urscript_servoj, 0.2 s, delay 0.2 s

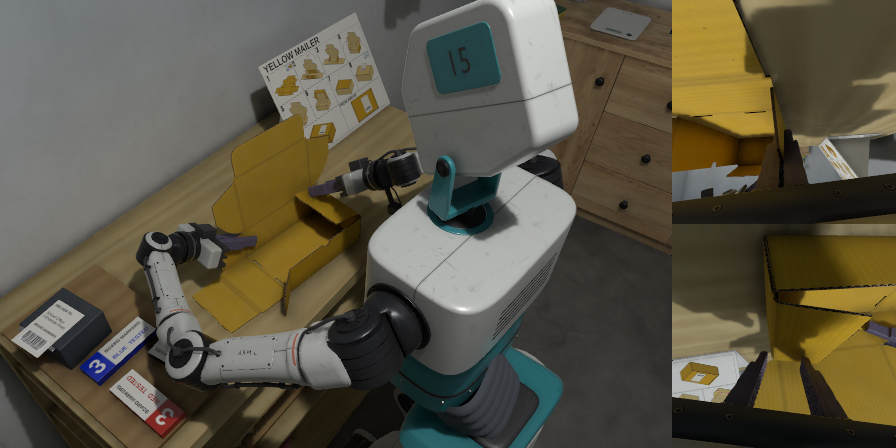R joints 65 53 -81 134 21 -74 94, 515 -146 106, 79 15 -59, 2 96 27, 51. L joints 57 29 -57 60 117 -72 -76, 560 55 44, -5 -86 -50, 100 -1 -8, 3. Torso joints 289. Base. Camera -229 599 1025, 49 -52 -70, -73 -69 0
servoj([1.1414, 0.9219, -1.4105, 2.3317, 0.3623, -1.2957, 1.6474]) # right
rq_move(154) # right
servoj([1.0011, 0.5102, -0.9925, 1.0448, 2.0448, -1.2648, -1.3318]) # left
rq_move(250) # left
set_torso([0.289])
set_base([0.000, 0.000, 0.0000])

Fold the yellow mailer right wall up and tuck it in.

servoj([1.1260, 0.8551, -1.4973, 2.2745, 0.2772, -1.3472, 1.6307]) # right
rq_move(193) # right
servoj([0.9690, 0.5271, -0.9838, 1.0912, 2.0266, -1.2166, -1.3721]) # left
rq_move(255) # left
set_torso([0.290])
set_base([0.000, 0.000, -0.0001])
